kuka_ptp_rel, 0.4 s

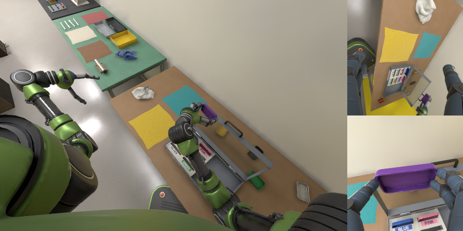R joints -45 0 119 -51 -70 153, 515 -73 1200, 58 -68 -44, -75 -66 3, 91, tips 0 -54 145, 12 58 146, -12 50 147. L joints 55 33 86 75 -103 130, 521 552 1231, 31 -45 -84, 78 -39 49, 126, tips 0 75 145, 12 -74 147, -12 -74 147. Torso joints 804. Base. Camera 100 17 1796, 52 10 -85, 19 -98 0

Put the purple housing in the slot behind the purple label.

R: PTP_REL {A1 0.21, A2 0.52, A3 -0.77, A4 0.17, A5 0.16, A6 -0.05}
R: GRIP(75.9)
L: PTP_REL {A1 -0.22, A2 0.43, A3 -1.14, A4 -0.29, A5 0.29, A6 -0.49}
SET_base({forward -90.4, left -47.6, turn_left 4.04})
